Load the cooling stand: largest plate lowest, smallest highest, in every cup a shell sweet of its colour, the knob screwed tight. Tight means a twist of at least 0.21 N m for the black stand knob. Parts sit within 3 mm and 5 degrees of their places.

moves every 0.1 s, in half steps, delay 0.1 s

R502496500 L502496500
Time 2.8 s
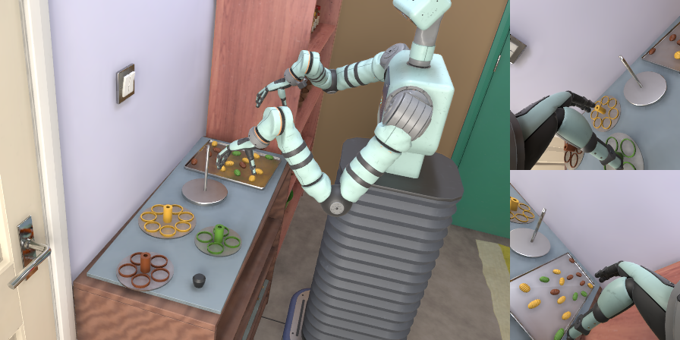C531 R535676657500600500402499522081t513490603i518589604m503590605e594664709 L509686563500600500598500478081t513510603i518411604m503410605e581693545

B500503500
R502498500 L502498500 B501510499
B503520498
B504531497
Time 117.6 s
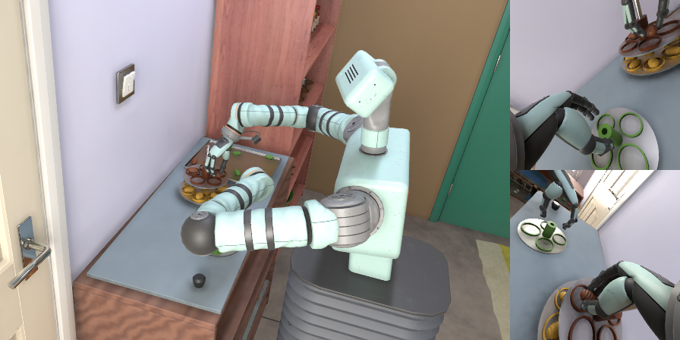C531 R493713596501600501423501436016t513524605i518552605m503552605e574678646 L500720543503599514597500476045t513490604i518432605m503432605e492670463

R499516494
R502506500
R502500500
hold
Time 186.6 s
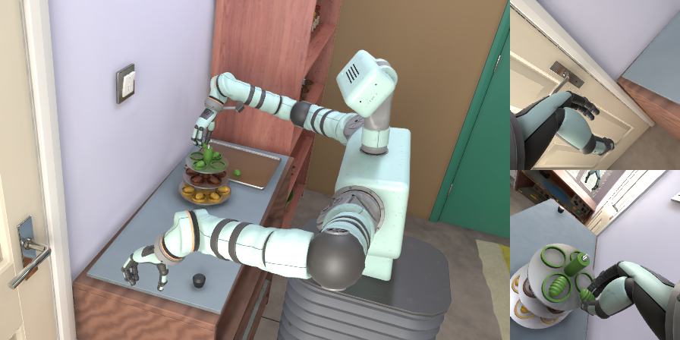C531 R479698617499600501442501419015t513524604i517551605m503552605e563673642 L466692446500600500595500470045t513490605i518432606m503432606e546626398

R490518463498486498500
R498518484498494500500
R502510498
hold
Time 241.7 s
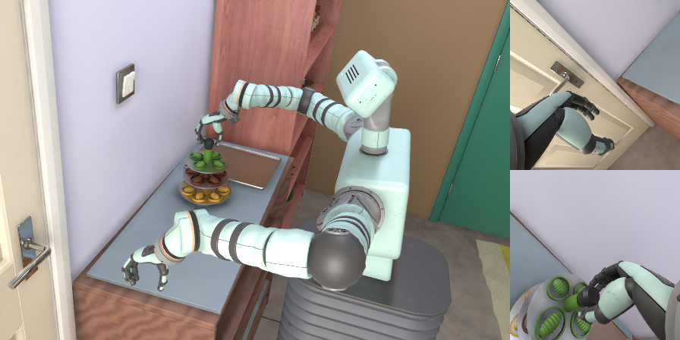C531 R485689605501600501402500518038t512513604i518563605m503564605e564661645 L466692446500600500595500469045t513490605i518432606m503432606e546626398

R502498502498392500500
R502496502498392502500
R502496500498392502500e471528480
R502496500498392500500i500501500
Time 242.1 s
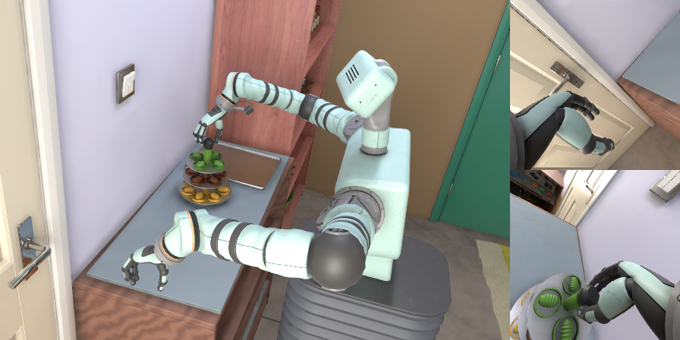C531 R485689605500600501419501442037t513514604i518563605m503564605e568667646 L466692446500600500595500469045t513490605i518432606m503432606e546626398

R502496500500392500500
R502496500500392502500
R504496499500398502500
R504496499500420502500
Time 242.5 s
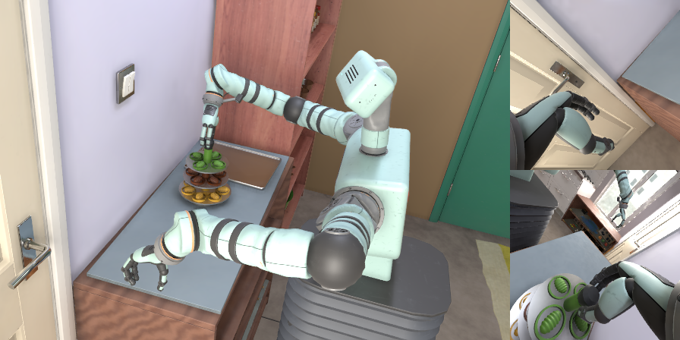C531 R485689605500600500487500401038t513514604i518564605m503564605e555668639 L465692446500600500595500469045t513490605i518432606m503432606e546626398

R502496500500448500500
R502496502502474500500
hold
R504498501
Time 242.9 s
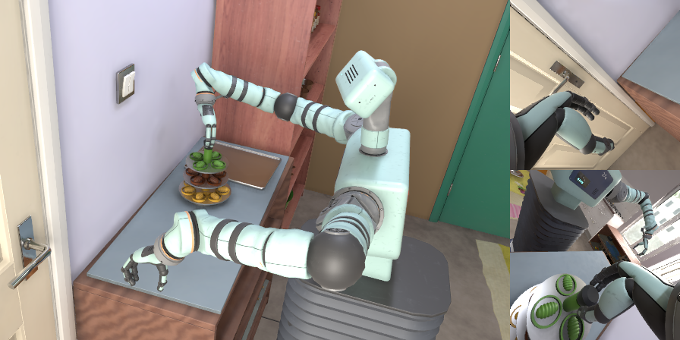C531 R485689605500600500521500402038t513514604i518564605m503564605e547663633 L466692446500600500595500469045t513490605i518432606m503432606e546626398

hold
Rt500503500i500497500m500498500
Rt500505500i500495500m500496500
R502500500500502500500
R504500499500508500500t500504500i500495500m500496500
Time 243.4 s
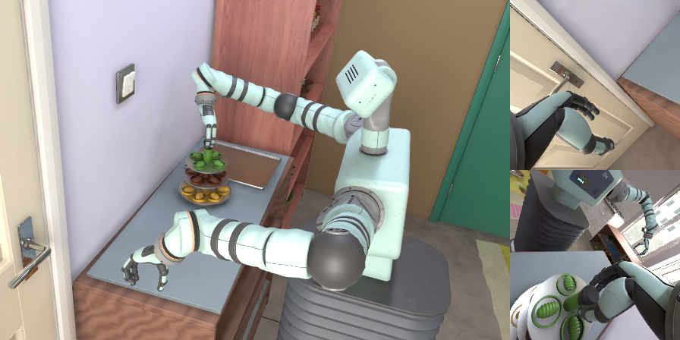C531 R485689605500600500520500402032t513517604i518561605m503561605e547663633 L466692446500600500595500470045t513490605i518432606m503432606e546626398

R504498501500516500500t500499500i499500500m500496500
R504498501500532500500m500496500
R504498499500548500500t501504499i499497499m501500500
R504498501500574500500t501509499i500494499e545530529
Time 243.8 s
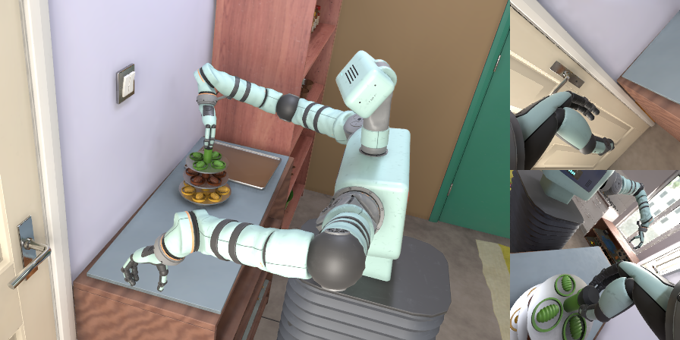C531 R485689605500600501507501400031t512516605i518561606m503559605e550665635 L465692446500600500595500469045t513490605i518432606m503432606e546626398

R502500502500596500500t501508499m500499499
R502498502500604500500
R502498500500606500500m500497499
R502500500498606500500
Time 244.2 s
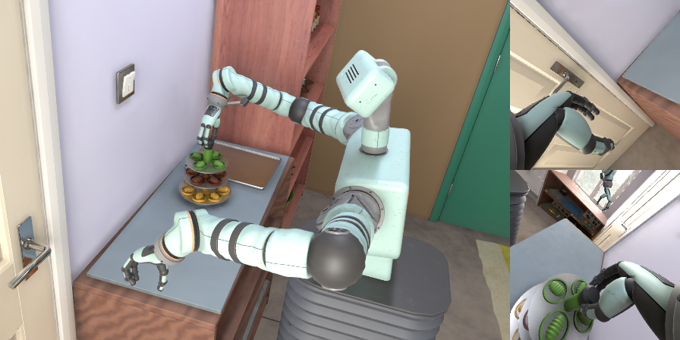C531 R485689605501600501444501417029t512519604i518560605m503560605e562669643 L466692446500600500595500469045t513490605i518432606m503432606e546626398

R502500500498608500500e529482518
R502500500500608500500
R500500500502606500500
R500500502502606500500
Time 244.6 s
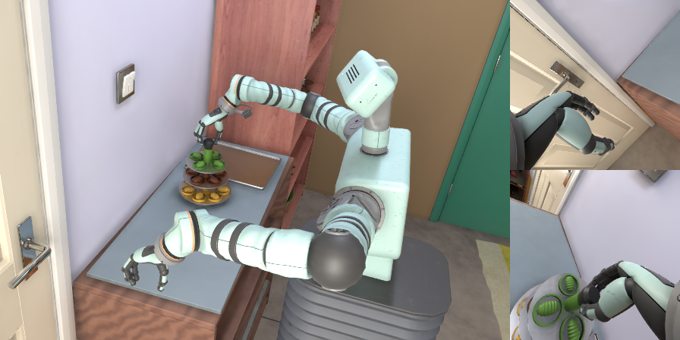C531 R485689605501600500401501483028t512518604i518559605m504559605e568665647 L466692446500600500595500470045t513490605i518432606m503432606e546626398

R500500502500608500500
R500500502500608500500
R502500502502602500500
R502498502502582500500
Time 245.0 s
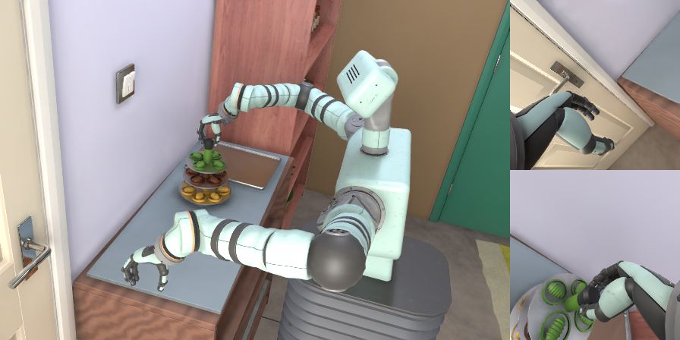C531 R485689605500600499426501567028t512518604i518559605m504559605e555652640 L466692446500600500595500470045t513490605i518432606m503432606e546626398

R501498504502556500500e461468468
R503498504502530500500t503507499m500499500
hold
hold
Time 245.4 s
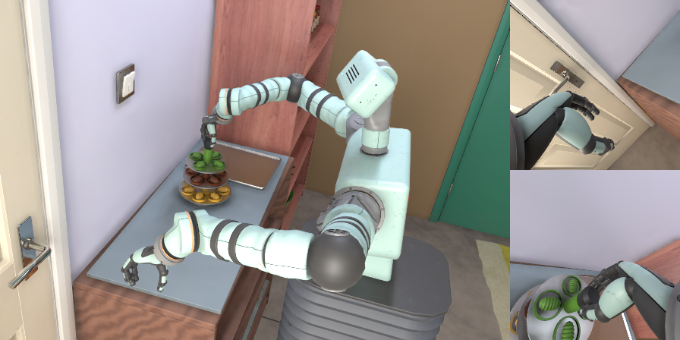C531 R485689605499600501454499589029t512517604i518558605m504558605e551647636 L466692446500600500595500469045t513490605i518432606m503432606e546626398

hold
Rt501506499i500498499
Rt500502500i500499500
R502498502500494498500t500499500i500501500m500501500
R502496502500486500500t500499500i500501500m500502500
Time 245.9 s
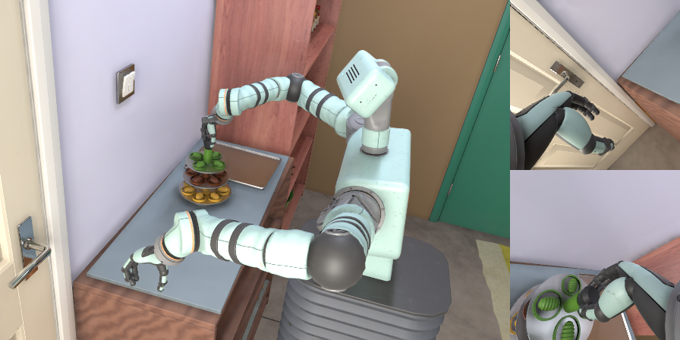C531 R485689605500600501453499588029t512517605i518559605m504558605e551648636 L466692446500600500595500469045t513490605i518432606m503432606e546626398

R502498502500468500500t500498500i500502500m500503500
R502500500498450500500t500498500i500503500m500503500
R504500499498424500500t500497500
R504498501498404500500t500499500i500503500m500502500
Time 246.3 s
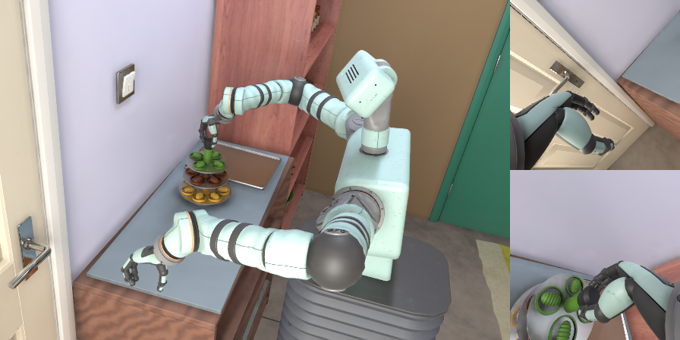C531 R485689605500600500434500575034t513515605i518561605m504561605e554652640 L465692446500600500595500469045t513490605i518432606m503432606e546626398

R504496501498394502500m500502500
R504496499498392502500t500501500
R502496500498392502500e532542511
R502496502498392500500
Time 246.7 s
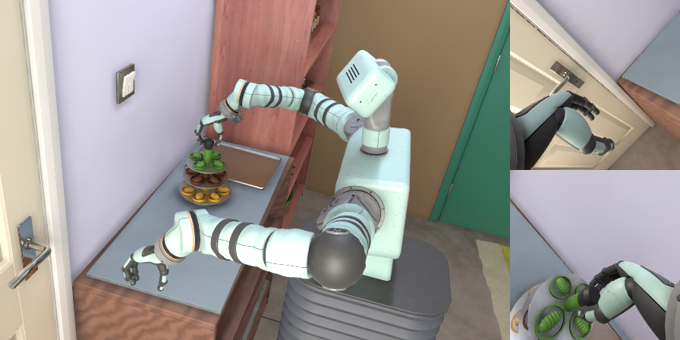C531 R485689605501600500400501509037t513514605i518564605m504563605e566663646 L466692446500600500595500469045t513490605i518432606m503432606e546626398

R502496502498392500500
R502496500498392502500
R504498499498392502500
R504498499500392502500
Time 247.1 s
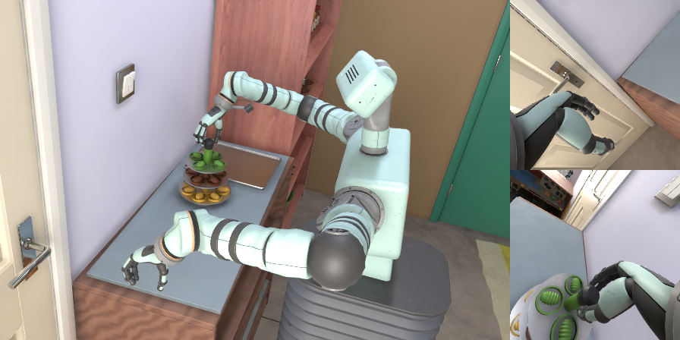C531 R485689605501600500425501434037t513514605i518564605m504564605e566669645 L466692446500600500595500469045t513490605i518432606m503432606e546626398

R502496500500392502500
R502496500500396502500
R502496500500420502500
R502496500502448502500
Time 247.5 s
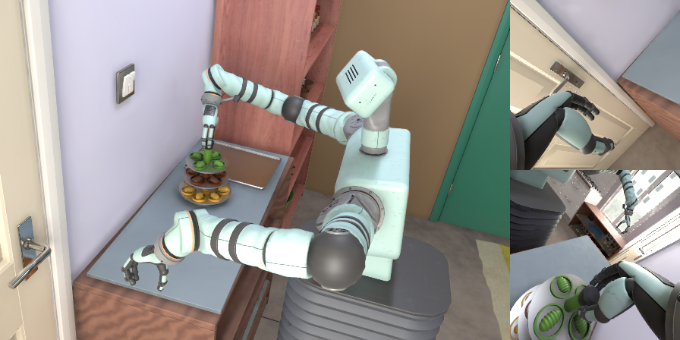C531 R485689605500600499496499400037t513514605i518564605m504564605e552666637 L465692446500600500595500469045t513490605i518432606m503432606e546626398

R504496501502474500500
hold
hold
hold
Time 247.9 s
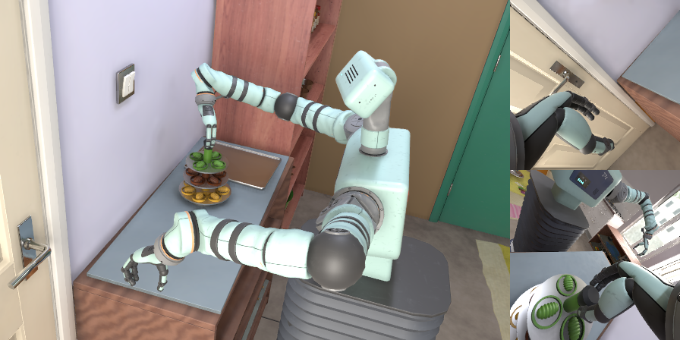C531 R485689605500600500521500402037t513514605i518564605m504564605e547663633 L466692446500600500595500469045t513490605i518432606m503432606e546626398

R502500500t500503500i500497500m500498500
Rt500506500i500495500m500496500
R502498500500508500500
R502498500500518500500t500505500i500495500m500496500
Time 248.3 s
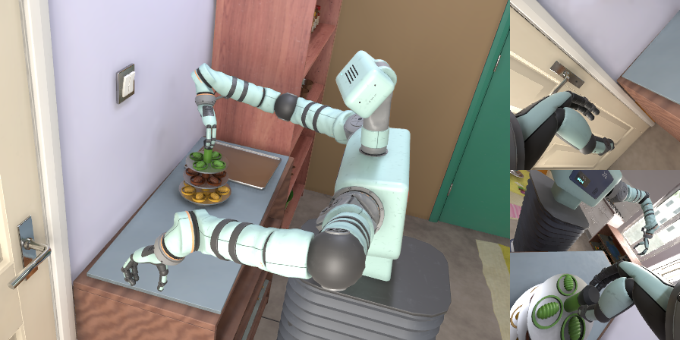C531 R485689605500600500520500402033t513516605i518561605m504562605e547663633 L466692446500600500595500470045t513490605i518432606m503432606e546626398

R504496499500532500500t500499500i499500500m500496501e518520511
R504496499500548500500
R502498502500572500500t501504499i499498500m500501500
R502498502500594500500t501509498i500495499m500500499
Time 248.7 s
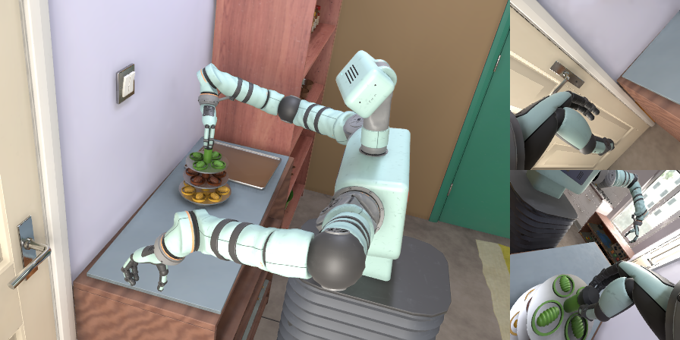C531 R485689605500600500496500400031t512516605i518560605m504559606e552667636 L466692446500600500595500469045t513490605i518432606m503432606e546626398

R502498502500606500500t501510498i500494499
R502498500500608500500m500498499e558502532
R502498500500606500500t501507499
R502498500500606500500
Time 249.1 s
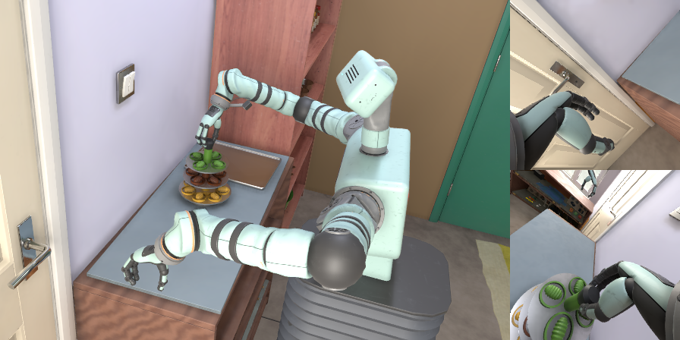C531 R485689605501600501428501430028t512519604i518560605m504560605e565669644 L466692446500600500595500469045t513490605i518432606m503432606e546626398

R502500500500606500500e505474507
R500500500500606500500
R500500500500608500500
R500498502502608500500
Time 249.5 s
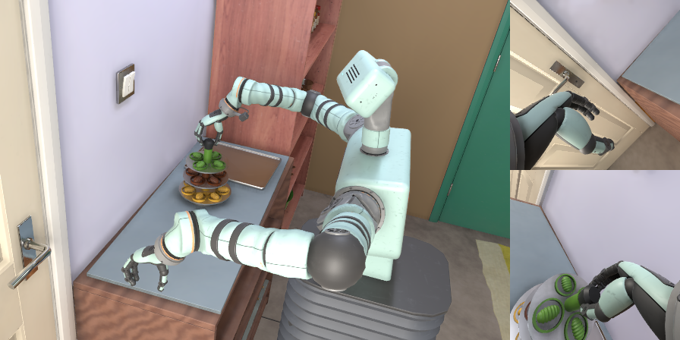C531 R485689605501600500400501502028t512518604i518559605m504559605e567663647 L466692446500600500595500470045t513490605i518432606m503432606e546626398

R500498502502608500500
R500500502502602500500
R500498502502582500500
R501498504502556498500
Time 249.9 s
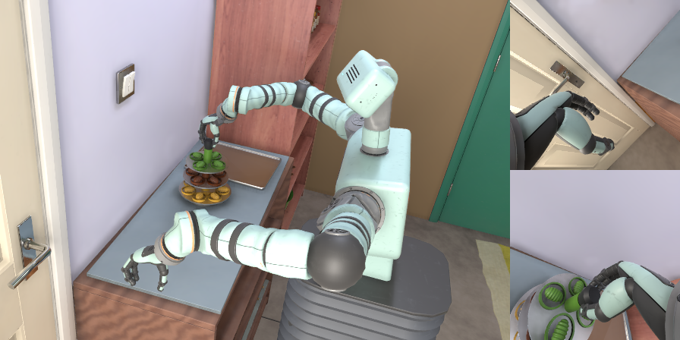C531 R485689605499600499432500573028t511518604i518559605m504559605e555653640 L466692446500600500595500470045t513490605i518432606m503432606e546626398

R503498504502528498500t504508499
R503498504502510498500
hold
R502498502500500500500
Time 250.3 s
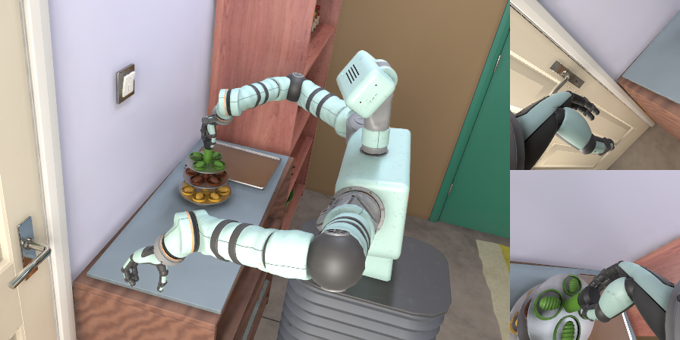C531 R485689605500600500454500589028t511518604i518558605m504559605e550647636 L466692446500600500595500469045t513490605i518432606m503432606e546626398

hold
Rt503506499i500497499
Rt501502500i500499500m500499500
R502496502t500499500i500501500m500501500
R502496502500494500500t500499500i500501500m500502500e500514502
R502496502500486500500t500498500i500502500m500503500
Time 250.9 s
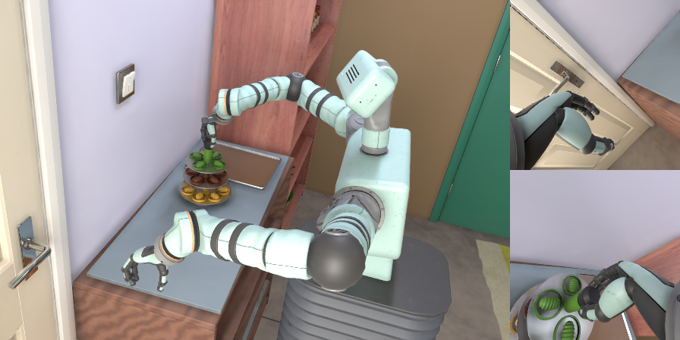C531 R485689605500600500453500588030t511517605i518559605m504559605e550647636 L466692446500600500595500469045t513490605i518432606m503432606e546626398

R502496502500470500500t500498500i500503500m500503500
R502494500500454500500t500497500i500503500m500503500
R504494501500454500500
R504494501500462502500t501499500i500502500
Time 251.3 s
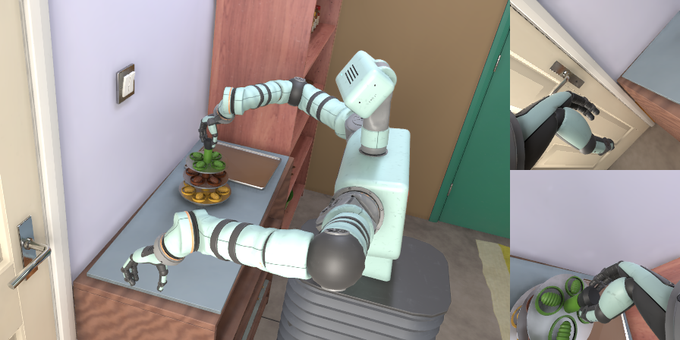C531 R484689605500600500435500576035t511514605i518562605m504562605e554652639 L465692446500600500595500469045t513490605i518432606m503432606e546626398

R502496500498464500500t501501500m500501500
R502496500500464500500t502501500
R502496500500464500500
R502496500498460500500
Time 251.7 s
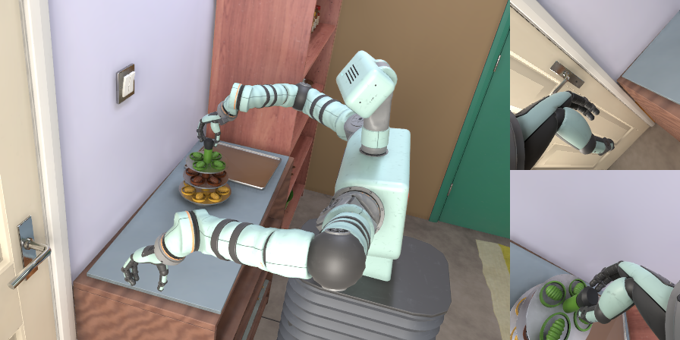C531 R485688605500600501416500554037t512514605i518564605m504564605e559657643 L466692446500600500595500469045t513490605i518432606m503432606e546626398

R504496499498434500500
R504496499500408500500
R504496501500396500500e530540510
R505496503498392500500
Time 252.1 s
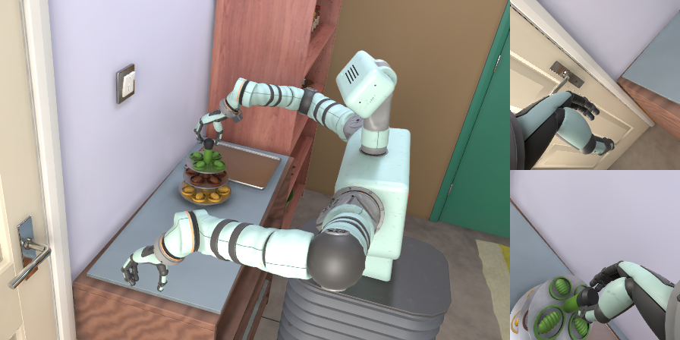C531 R485688605501600501400501509037t513514605i518564605m504564605e566662646 L466692446500600500595500469045t513490605i518432606m503432606e546626398

R504498501498392502500
R502496500498392502500
R502496500500392502500
R502496500500392502500e438504463
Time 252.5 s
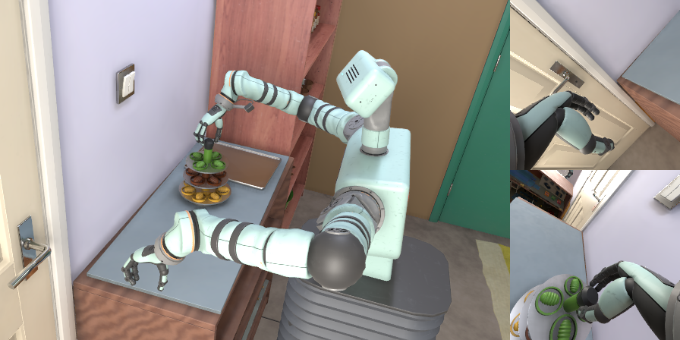C531 R485688605501600500425501434037t513514605i518564605m504564605e565669645 L466692446500600500595500470045t513490605i518432606m503432606e546626398

R504496501500392500500
R504496501500396500500
R502496500500420502500
R502496500502448502500
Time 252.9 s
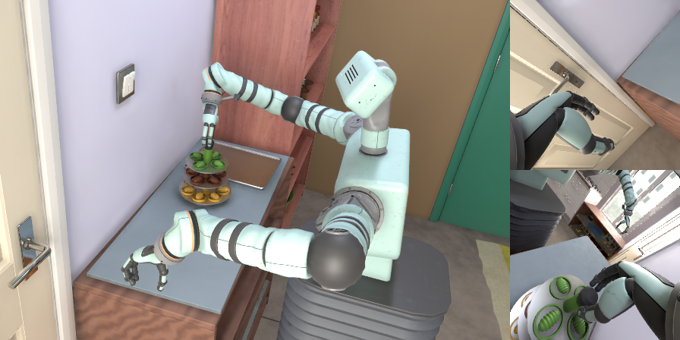C531 R485688605500600499503499400037t513514605i518564605m504564605e549665635 L465692446500600500595500469045t513490605i518432606m503432606e546626398

R504496501502474502500
hold
hold
hold
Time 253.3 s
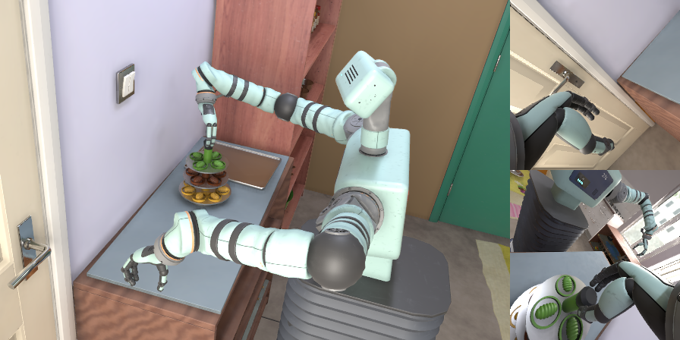C531 R485688605499600500520500402037t513514605i518564605m504564605e547664633 L466692446500600500595500469045t513490605i518432606m503432606e546626398

Rt500503500i500497500m500498500
Rt500505500i500495500m500496500
R502498500500500498500t500505500m500496500
Rt500505500i500495500m500496500
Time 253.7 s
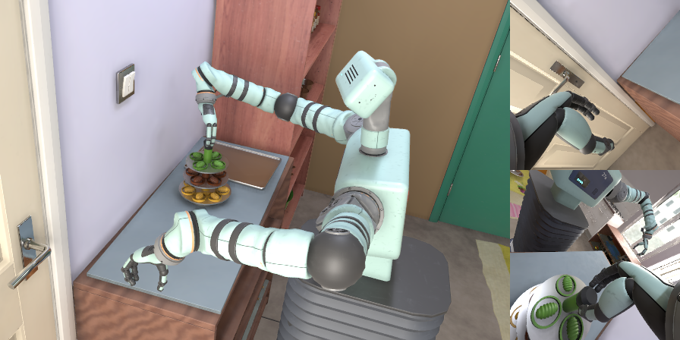C531 R485688605500600500520500402032t513517605i518561605m504561605e547664633 L466692446500600500595500470045t513490605i518432606m503432606e546626398

Rt500499500i499500500m500496500
Rt500502499i499499499m500501500
Rt501513497i499492498m500497499
Rt502524493i500485496m500494498
R504500501t502522494
R504504501m500493498
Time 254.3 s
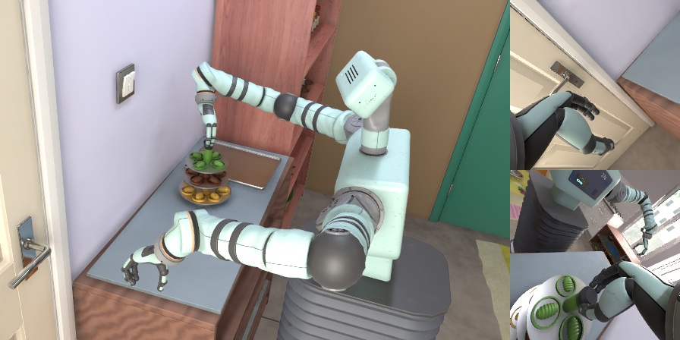C531 R485688605501600500520500402028t513519604i518560605m503560605e547663633 L466692446500600500595500469045t513490605i518432606m503432606e546626398

R504508501t502522494i499484496
R504510499t502525492i499483495m500492497
Rt503528490i499481494m501492497
R502508502t503529490
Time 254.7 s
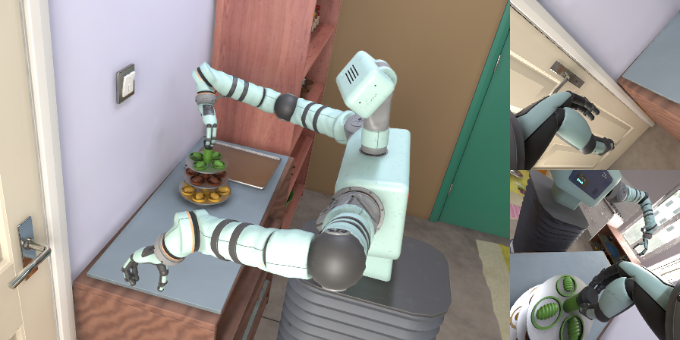C531 R485689605500600500520500402027t513519604i518558605m503558604e547664633 L466692446500600500595500469045t513490605i518432606m503432606e546626398

hold
hold
R502508502502538500500
R502510502502576500500
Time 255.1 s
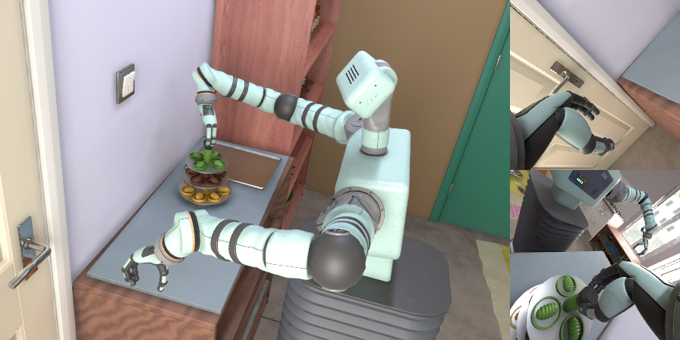C531 R485689605500600500520500402027t513519604i519558605m504558604e547664633 L466692446500600500595500469045t513490605i518432606m503432606e546626398

R504510501500590500500
R502510500500592500500e560532533
R500510500500592500500t508529490m500491498e553522528
R498510502498592500500e551510527
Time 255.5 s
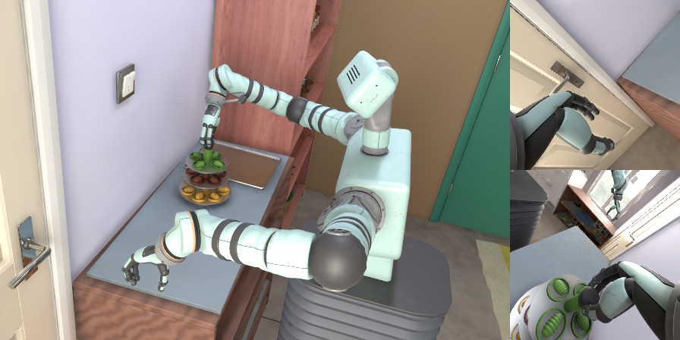C531 R486689605500600501452501412026t507519604i519557605m504559604e562670642 L466692446500600500595500469045t513490605i518432606m503432606e545626398

R498510502498592500500t511529490e542498524
R498510502500592498500e529488518
R497510505500594498500t515529490i497484495m499490497e514480512
R497510505500588500500e503480506
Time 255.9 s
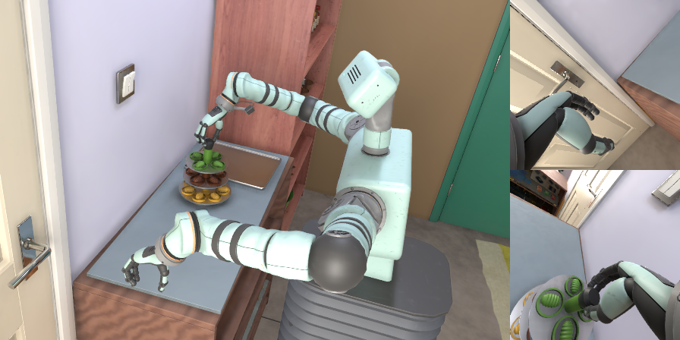C531 R485689604500600501411501454026t504520603i520556605m505560605e567668646 L466692446500600500595500470045t513490605i518432606m503432606e545626398

R499510506500556502500t519529489
R499508508500522500500t521530489
Rt523530489
hold
